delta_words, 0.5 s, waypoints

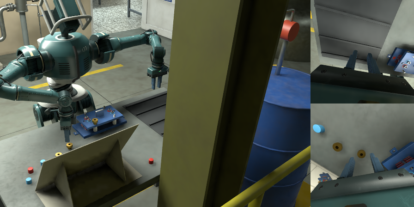R -368 973 1320, 0 100 -1, -14 1 99, 46. L 57 873 1704, -1 100 0, -78 0 -63, 30. Base. Camera 1041, 3 50 87, 100 -6 0

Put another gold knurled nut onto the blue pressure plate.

R right 5 down 46 near 3 ccw 1 close 2 L right 0 B500500500
